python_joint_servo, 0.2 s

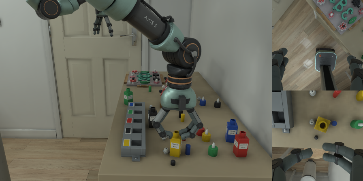R joints -30 62 79 68 -55 26, 260 -603 87, 0 0 -100, 79 -62 0, 19, tips 0 -18 130, 12 17 130, -12 17 131. L joints 35 -7 80 -6 -115 91, 577 186 287, 0 0 -100, 0 -100 0, 126, tips 0 75 145, 12 -74 147, -12 -74 147. Torso joints 930. Base. Camera -192 -948 420, 63 70 -33, 74 -67 0
right.servo_j([-0.526, 1.075, 1.371, 1.185, -0.961, 0.455])
right.gripper.move(0.019)
right.move_thumb(0.000, -0.018, 0.130)
right.move_index(0.012, 0.017, 0.130)
right.move_middle(-0.012, 0.017, 0.131)
left.servo_j([0.611, -0.124, 1.392, -0.112, -2.004, 1.595])
left.gripper.move(0.126)
left.move_thumb(0.000, 0.075, 0.145)
left.move_index(0.012, -0.074, 0.147)
left.move_middle(-0.012, -0.074, 0.147)
torso.move(0.930)
base.move(0.000, 0.000, 0.000)

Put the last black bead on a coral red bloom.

right.servo_j([-0.411, 0.925, 1.247, 1.068, -0.986, 0.364])
left.servo_j([0.612, -0.124, 1.389, -0.112, -2.003, 1.595])
